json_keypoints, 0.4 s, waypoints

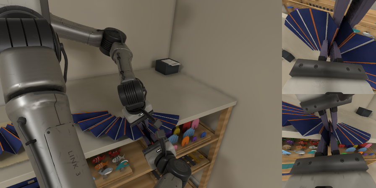R 373 -210 845, 13 99 0, 92 -12 38, 12. L 380 -149 871, 40 12 -91, -92 7 -40, 12. Base. Camera 19 -650 1315, 50 73 -46, 84 -54 7
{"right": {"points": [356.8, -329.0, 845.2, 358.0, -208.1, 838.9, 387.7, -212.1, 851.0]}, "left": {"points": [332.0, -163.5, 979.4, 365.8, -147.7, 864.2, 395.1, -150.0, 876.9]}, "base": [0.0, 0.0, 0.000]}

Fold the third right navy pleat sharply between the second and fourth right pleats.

{"right": {"points": [348.3, -327.7, 845.5, 345.6, -205.8, 836.3, 388.9, -212.7, 854.2]}, "left": {"points": [329.3, -161.3, 980.0, 365.1, -147.0, 865.6, 389.5, -149.2, 876.1]}, "base": [0.3, -0.1, 0.000]}
